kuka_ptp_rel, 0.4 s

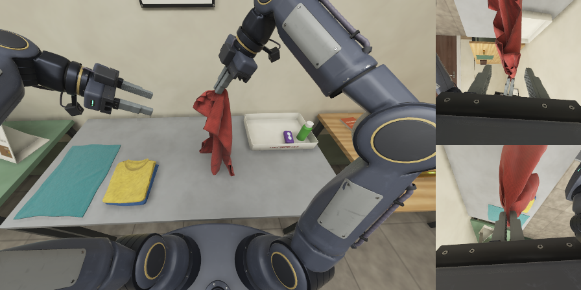R joints -18 25 25 54 -6 92 107, 461 -2 485, 9 49 -87, -93 -28 -25, 5. L joints 0 -6 -6 85 33 86 93, 393 193 480, 27 -77 -57, 96 24 14, 56. Torso joints 500. Base. Head 0 50. Camera 49 1 709, 64 0 -77, 0 -100 0

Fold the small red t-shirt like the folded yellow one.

R: GRIP(3.3)
L: PTP_REL {A1 -0.06, A2 2.05, A3 -0.39, A4 -0.40, A5 1.95, A6 0.52, A7 -1.74}
L: GRIP(52.9)
